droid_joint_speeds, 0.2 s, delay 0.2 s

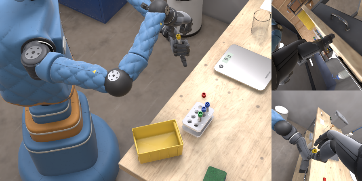R joints 106 41 -81 97 80 -71 29, 597 -150 168, 0 0 -100, 88 48 0, 27, tips 17 26 123, 26 69 125, 6 68 124, -13 40 66. L joints 81 5 -92 63 33 14 -47, 664 -179 79, 85 -53 0, 53 85 0, 0, tips 104 -55 75, 25 -45 55, 6 -43 51, -14 -43 54. Torso joints 307. Camera 314 -1375 1409, 5 62 -78, 98 -17 -7

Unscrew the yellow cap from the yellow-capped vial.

[0.03, 0.01, -0.06, 0.02, 0.01, 0.04, 0.02, 0.74, -0.003, -0.024, 0.005, 0.000, 0.010, -0.001, 0.000, 0.016, 0.004, 0.001, -0.002, 0.008, 0.01, 0.01, 0.01, 0.02, 0.00, -0.02, 0.00, 1.00, 0.000, 0.000, 0.000, 0.000, 0.000, 0.000, 0.000, 0.000, 0.000, 0.000, 0.000, 0.000, -0.005]
